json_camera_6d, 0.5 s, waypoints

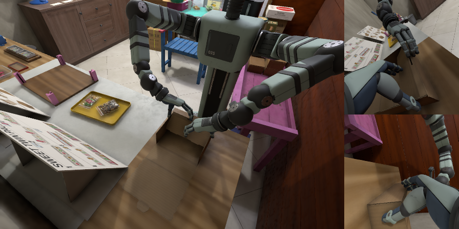R 36 15 706, 20 92 33, 96 -11 -25, 81, tips 14 -10 103, 17 87 105, 4 88 105, -11 87 103. L 107 74 644, -2 59 81, 97 20 -12, 81, tips 11 13 102, 17 -82 106, 3 -89 106, -10 -89 102. Base. Camera 1380, 3 -69 -73
{"right": {"position": [0.036, 0.015, 0.706], "rotation": [0.194, -0.364, 0.911, 0.961, -0.115, -0.250], "gripper": 0.081, "thumb": [0.014, -0.010, 0.103], "index": [0.017, 0.087, 0.105], "middle": [0.004, 0.088, 0.105], "ring": [-0.011, 0.087, 0.103]}, "left": {"position": [0.107, 0.074, 0.644], "rotation": [0.228, -0.783, 0.580, 0.974, 0.196, -0.117], "gripper": 0.081, "thumb": [0.011, 0.013, 0.102], "index": [0.017, -0.082, 0.106], "middle": [0.003, -0.089, 0.106], "ring": [-0.010, -0.089, 0.102]}, "base": [0.000, 0.000, 0.000]}

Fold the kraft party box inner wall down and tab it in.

{"right": {"position": [0.038, 0.021, 0.710], "rotation": [0.187, -0.374, 0.908, 0.965, -0.103, -0.242], "gripper": 0.071, "thumb": [0.010, -0.005, 0.104], "index": [0.017, 0.088, 0.105], "middle": [0.004, 0.088, 0.106], "ring": [-0.009, 0.084, 0.104]}, "left": {"position": [0.105, 0.073, 0.644], "rotation": [0.229, -0.782, 0.580, 0.973, 0.199, -0.115], "gripper": 0.069, "thumb": [0.016, 0.006, 0.104], "index": [0.018, -0.081, 0.106], "middle": [0.003, -0.088, 0.105], "ring": [-0.010, -0.089, 0.103]}, "base": [0.000, 0.000, 0.000]}
